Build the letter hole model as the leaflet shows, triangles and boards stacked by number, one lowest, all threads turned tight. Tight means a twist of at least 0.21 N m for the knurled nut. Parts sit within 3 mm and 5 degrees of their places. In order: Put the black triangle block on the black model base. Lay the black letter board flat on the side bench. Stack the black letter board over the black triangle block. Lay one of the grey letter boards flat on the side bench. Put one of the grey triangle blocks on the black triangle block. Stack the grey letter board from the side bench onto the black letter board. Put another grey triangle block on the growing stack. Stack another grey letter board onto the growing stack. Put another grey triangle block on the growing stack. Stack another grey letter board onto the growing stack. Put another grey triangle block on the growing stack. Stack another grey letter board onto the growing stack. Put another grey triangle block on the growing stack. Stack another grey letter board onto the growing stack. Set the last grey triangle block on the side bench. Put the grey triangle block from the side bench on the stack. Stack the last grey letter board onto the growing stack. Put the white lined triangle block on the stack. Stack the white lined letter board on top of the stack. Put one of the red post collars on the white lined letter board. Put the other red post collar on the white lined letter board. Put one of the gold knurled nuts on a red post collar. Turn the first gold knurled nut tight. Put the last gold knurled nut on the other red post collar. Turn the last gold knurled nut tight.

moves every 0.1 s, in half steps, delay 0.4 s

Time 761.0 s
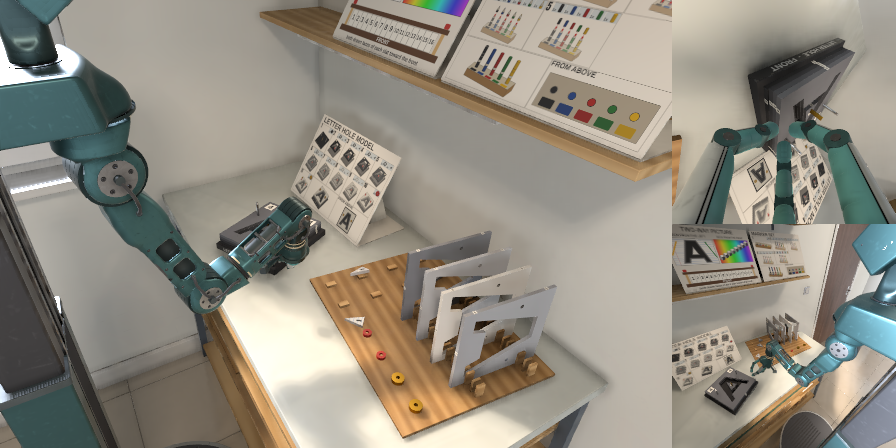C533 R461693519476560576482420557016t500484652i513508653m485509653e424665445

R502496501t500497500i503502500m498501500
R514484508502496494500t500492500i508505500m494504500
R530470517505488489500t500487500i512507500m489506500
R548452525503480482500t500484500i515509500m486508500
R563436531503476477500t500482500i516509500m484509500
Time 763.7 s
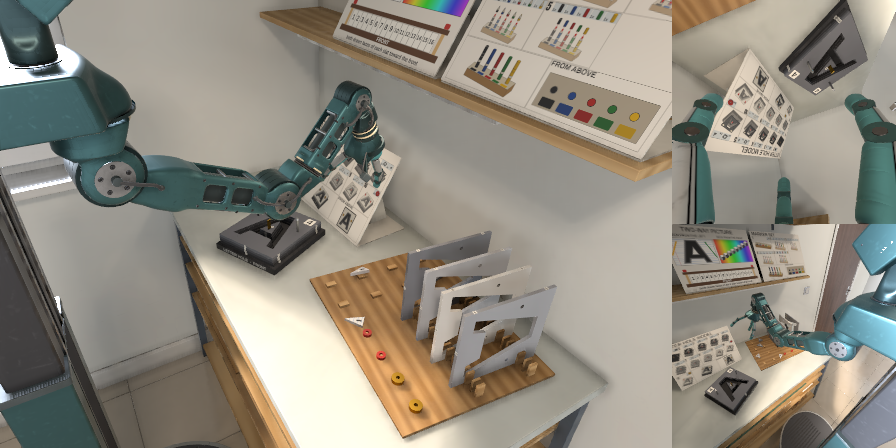C533 R505636530475578557416453527148t500415653i573542652m427542652e463624471

R500552500e496548498
R500546500e498544499
R500540500e500542500
R500542500e500542500
R500540500e500540500
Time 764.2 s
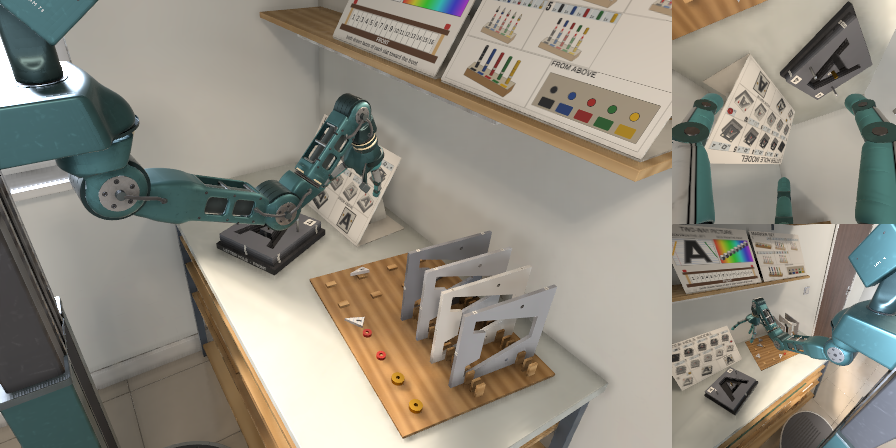C533 R505644530475578557416453527148t500415653i573542652m427542652e463632471

R500540500e500540500
R500538500e500540500
R500540500e500540500
R500538500e500540500
R500540500e500540500
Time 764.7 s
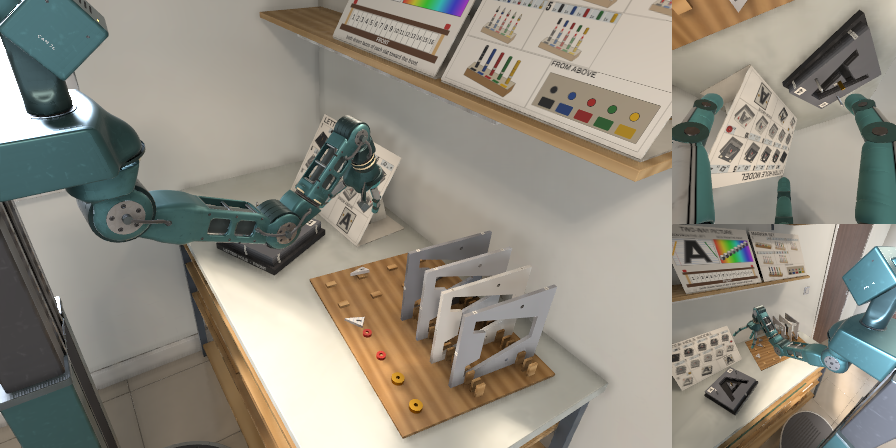C533 R505657530475578557416453527148t500415653i573542652m427542652e463645471

R500540500e500540500
R500540500e500540500
R500540500e500540500
R500538500e500538500
R500536500e500538500
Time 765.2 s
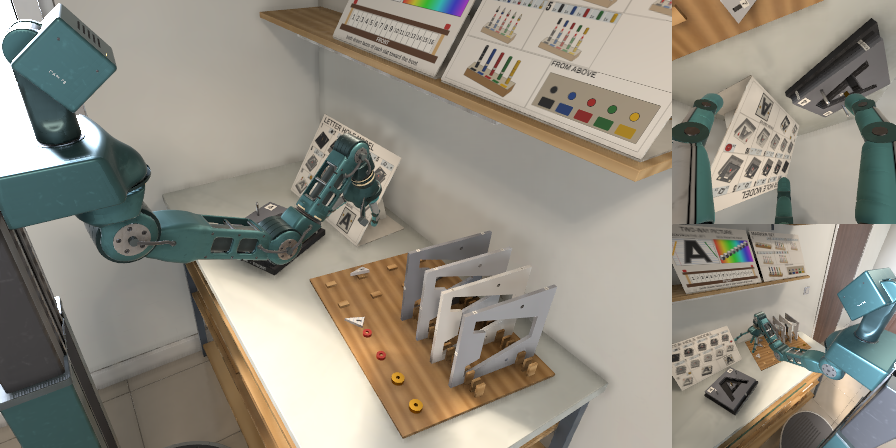C533 R505667530475578557416453527148t500415653i573542652m427542652e463654471

R500538500e500540500
R500538500e500540500
R500536500e502538501
R500526500e503532503
R498516499e501520503
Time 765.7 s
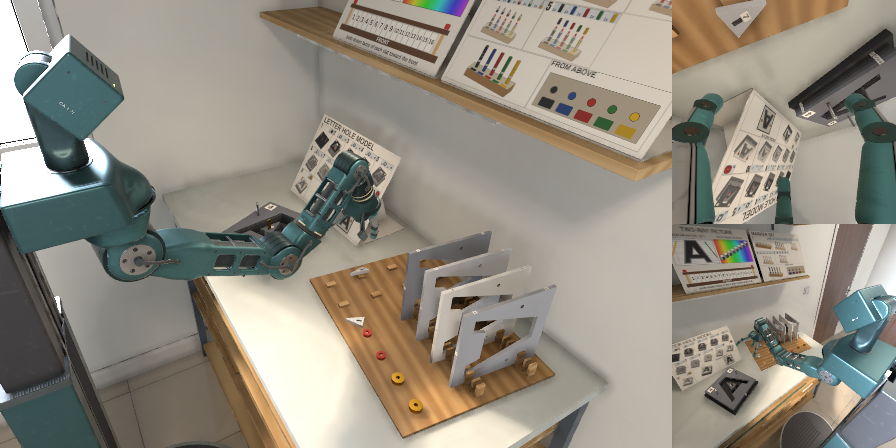C533 R505678530475578557416453527148t500415653i573542652m427542652e463665471

hold
hold
R516508494493492495500
R534512486488484488500
R542514483484480487500
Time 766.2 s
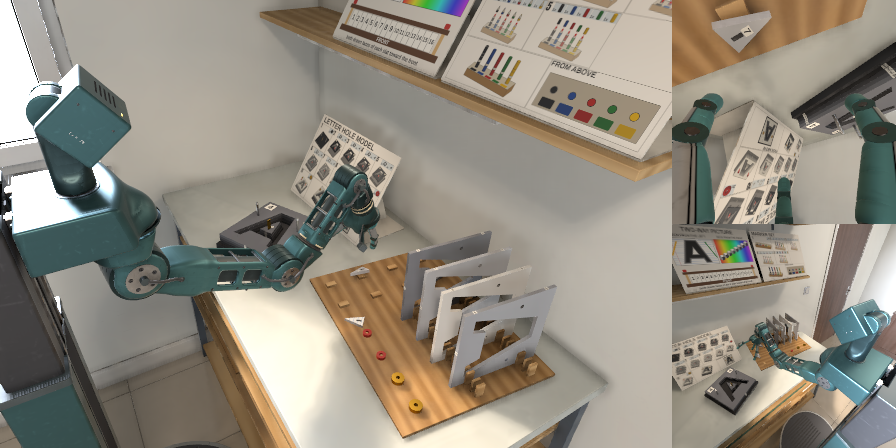C533 R505685530475578557416453527148t500415653i573542652m427542652e463674471

R543514481482478486500
R541514480482478486500
R539512480483480484500
R539512480482480486500
R538514477482478486500
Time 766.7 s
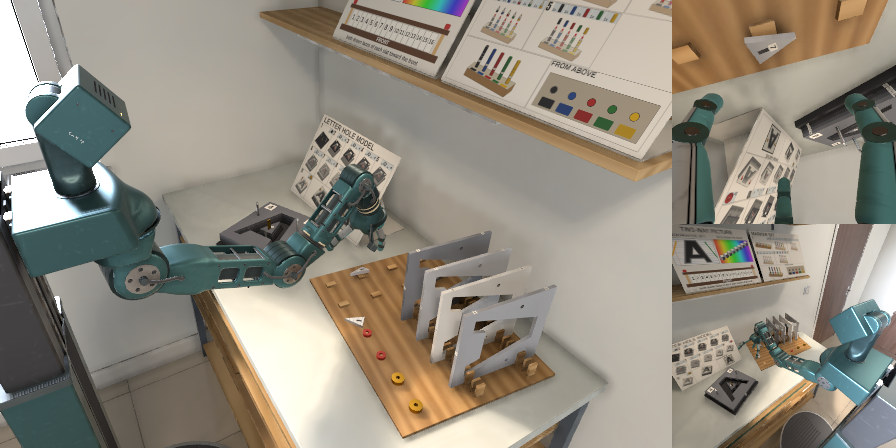C533 R511688527475585546410462521148t500415653i573542652m427542652e466668472

R539512475480478485500
R538512477479478487500
R533510479483480489500
R528508481485482489500
R526508480485484489500
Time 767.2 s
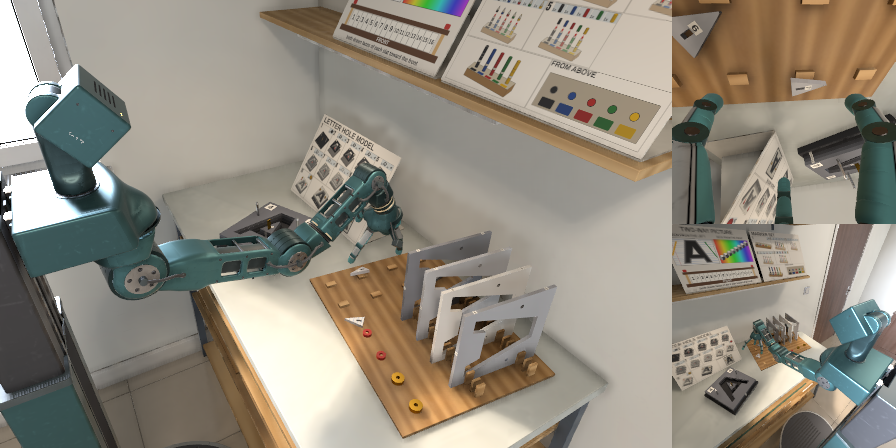C533 R521691521478593528403475508148t500415653i573542652m427542652e468662472

R525508482484482491500
R525508482484482491500
R525506482486484492500
R515502489492490494500
hold
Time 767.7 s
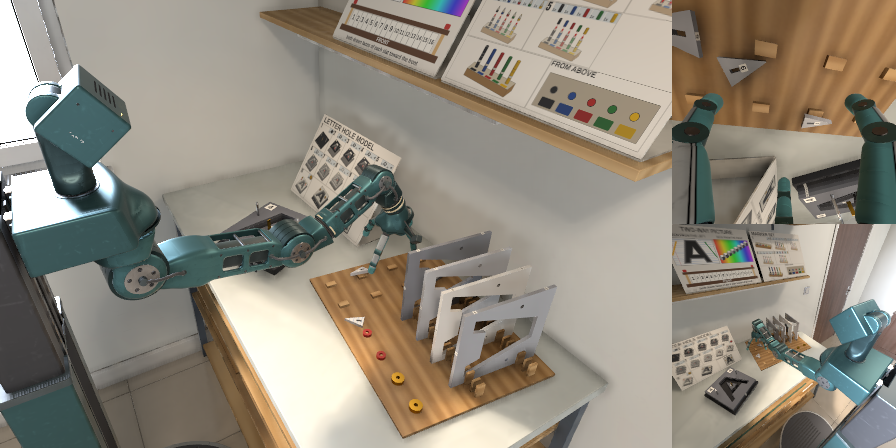C533 R530694515485598509401486493148t500415653i573542652m427542652e470656473

hold
hold
hold
R500502500
hold
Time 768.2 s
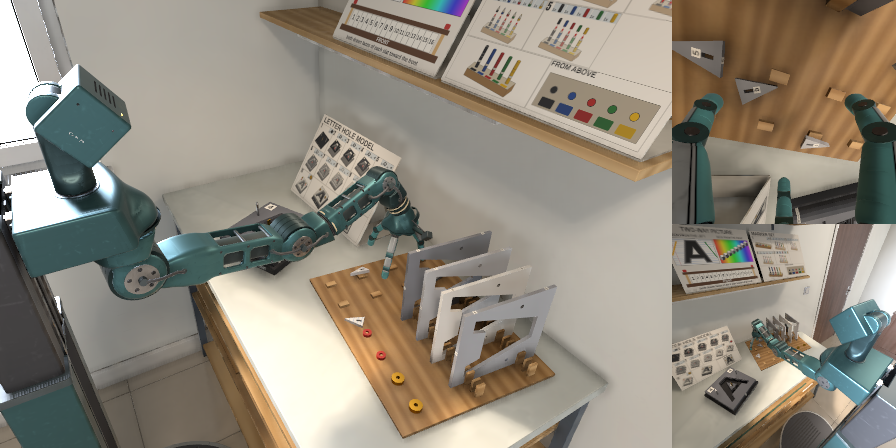C533 R535695511490599498402490483148t500415653i573542652m427542652e471653473

R498502499
hold
hold
hold
R503514499
R503530497
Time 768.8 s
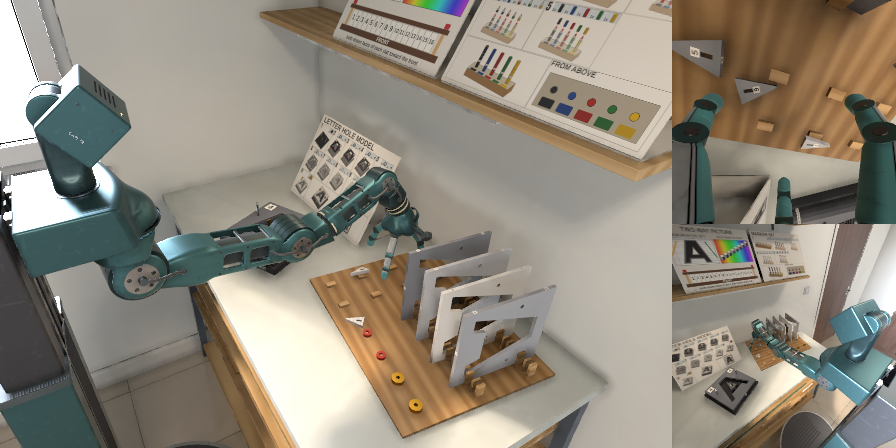C533 R535696511490599498402490483148t500415653i573542652m427542652e471653473

R504540495
R505536498
R503528499
R501518498
R500514500
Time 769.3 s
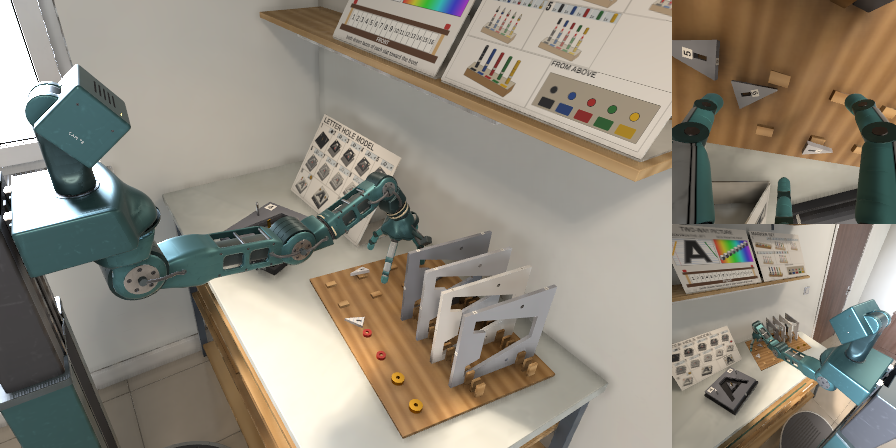C533 R535700511490599498402490483148t500415653i573542652m427542652e470655473

R500512500
R492508494
R483502489
R479500487
R479500489499500502500
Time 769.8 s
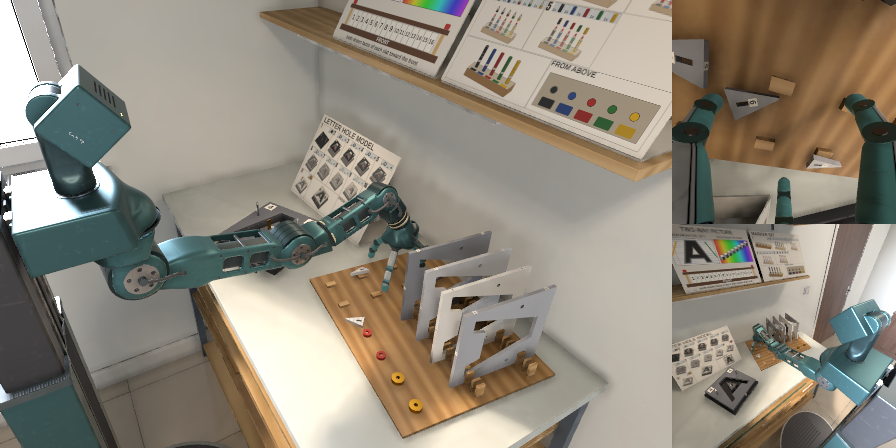C533 R536706510490599498402490483148t500415653i573542652m427542652e470657472

R479500489
R479500487
R479500487
R478500486
R479500489
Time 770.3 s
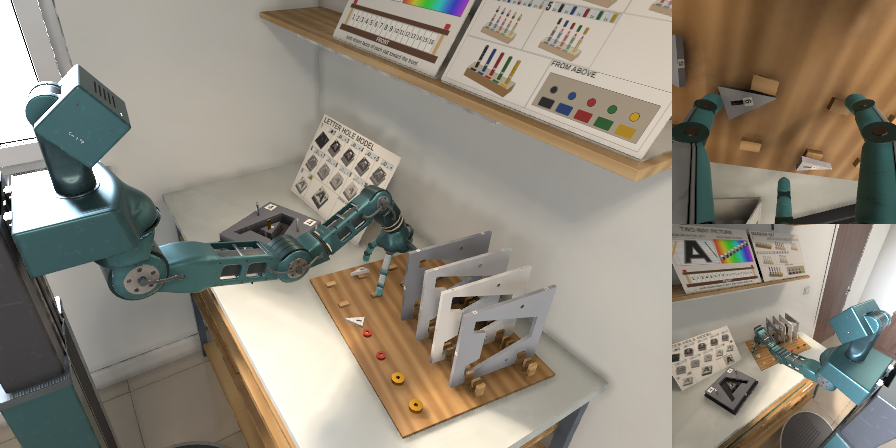C533 R531707508490599498402490483148t500415653i573542652m427542652e468666471

R479500489
R481500490
R481500488
R481500488
R481500488
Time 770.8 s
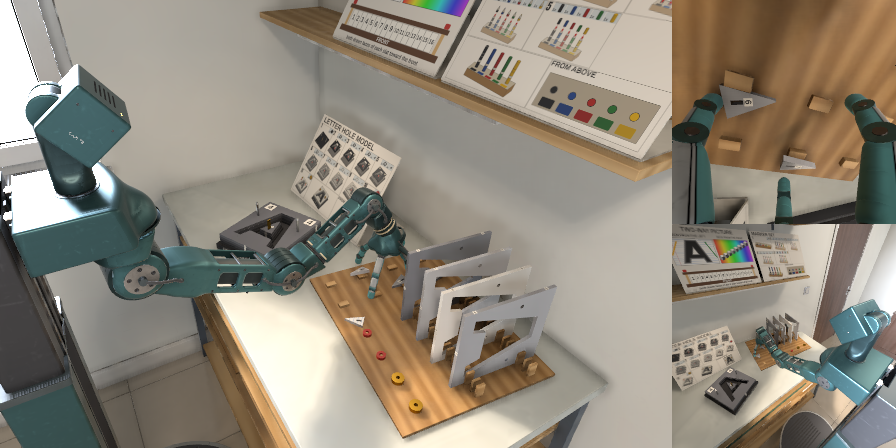C533 R526707504490599498402490483148t500415653i573542652m427542652e465674469

R481500490
R482500490
R490502493
R496500498
hold
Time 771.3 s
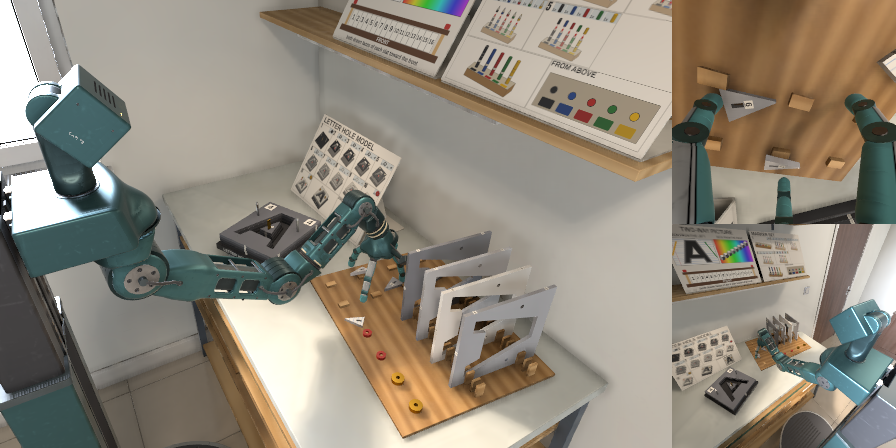C533 R520707501490599498402490483148t500415653i573542652m427542652e461680467

R500500500
R500500500
R502496501
R503490503502500501500
R499484497
R490480487
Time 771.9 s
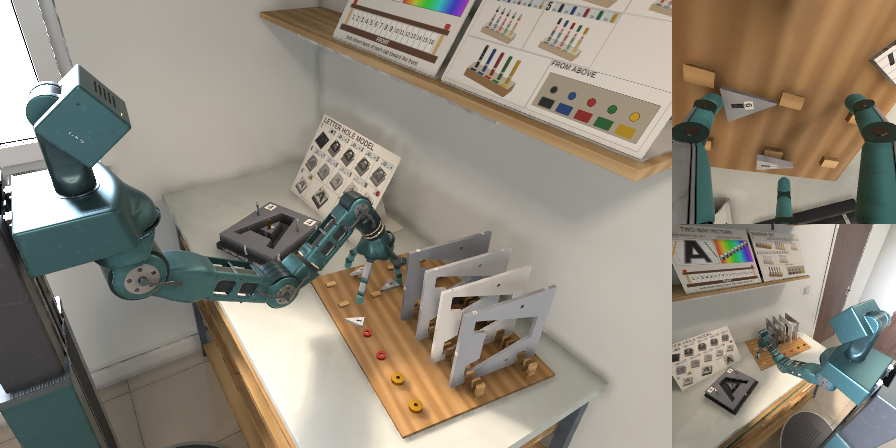C533 R519707500489599498402489483148t500415653i573542652m427542652e461682466

R482486477
R477496473
R476502470
R476502470
R476502470
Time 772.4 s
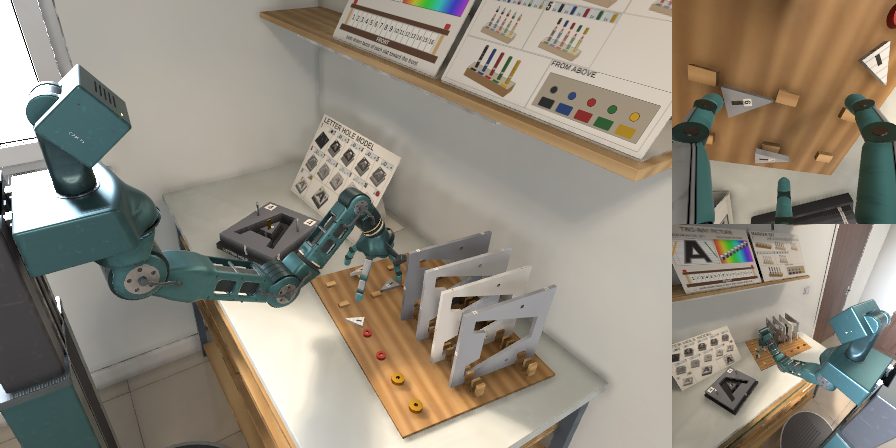C533 R518703499489599499402489483148t500415653i573542652m427542652e461681466

R477502473
R485508483
R496512494
R500516500
R499514502
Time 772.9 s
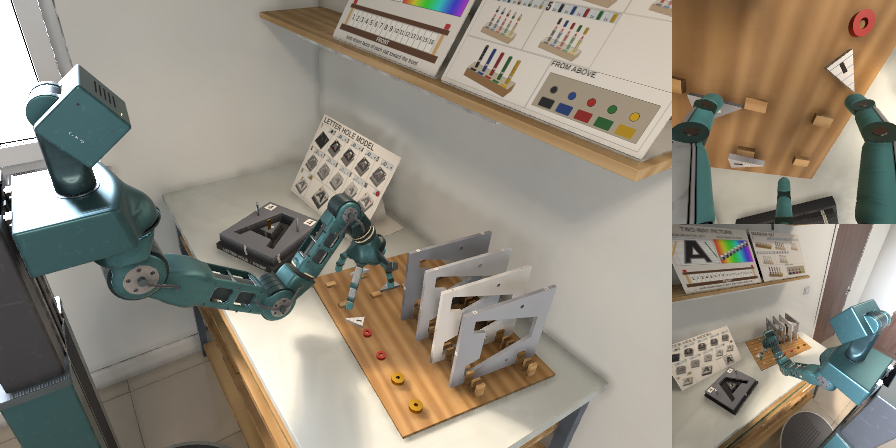C533 R511703490489599499402489483148t500415653i573542652m427542652e458687462

R494508508
R487502514
R484502517
R484500517
R484500517
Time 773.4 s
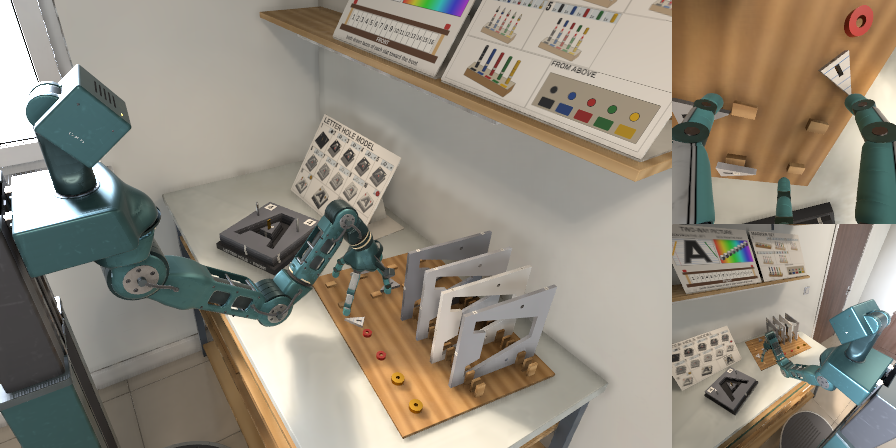C533 R510707489489599499402489483148t500415653i573542652m427542652e457690461

R484500517t500501500
R484500517
R484500517
R484500517
R486500518
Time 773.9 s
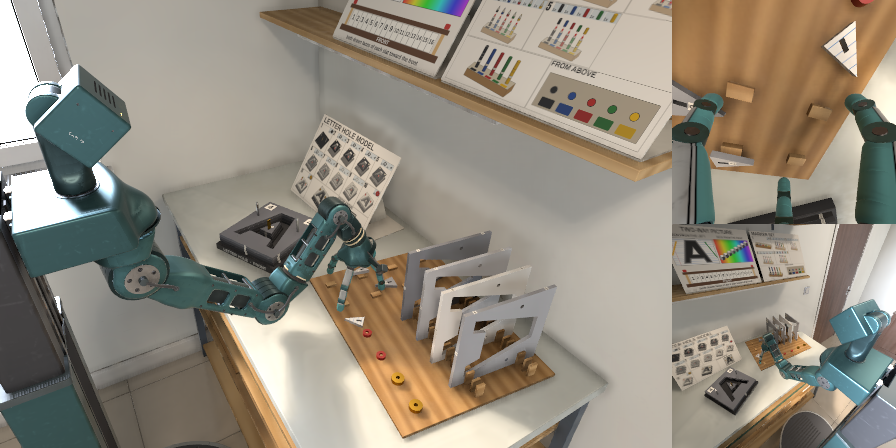C533 R505707494489599499402489483148t500415653i573542652m427542652e454691463

R494500519
R502500520
R506500522
R508500523
R508500521
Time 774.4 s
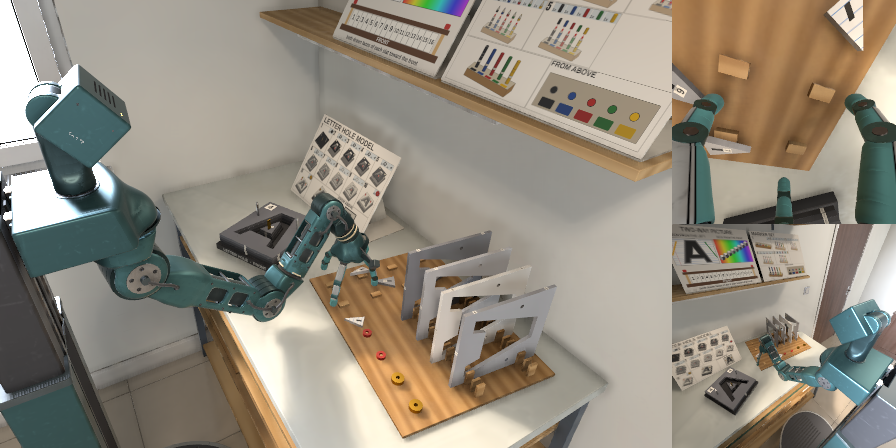C533 R502707498489599498402489483148t500416653i573542652m427542652e452692465

R507500520
hold
R500500504
hold
Rt500499500
